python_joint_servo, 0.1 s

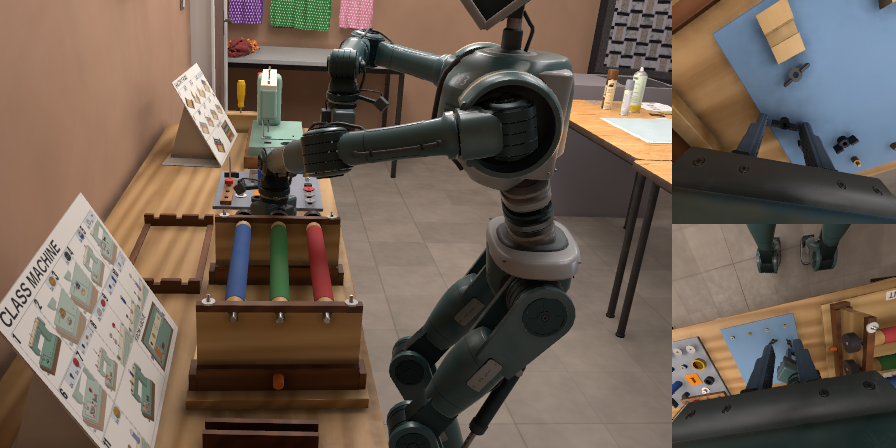R joints 98 29 -91 118 -81 90 -102, 351 -66 235, -1 -1 -100, -18 98 0, 27. L joints 78 1 -105 64 -95 71 37, 491 -33 24, 1 0 -100, -48 -88 0, 46. Torso joints 387. Base. Camera 239 1362 651, 7 -93 -37, -99 -10 5
right.servo_j([1.717, 0.514, -1.580, 2.064, -1.421, 1.571, -1.776])
right.gripper.move(0.027)
left.servo_j([1.359, 0.024, -1.835, 1.121, -1.658, 1.232, 0.641])
left.gripper.move(0.046)
torso.move(0.387)
base.move(0.000, 0.000, 0.000)

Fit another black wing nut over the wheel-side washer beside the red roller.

left.gripper.move(0.006)
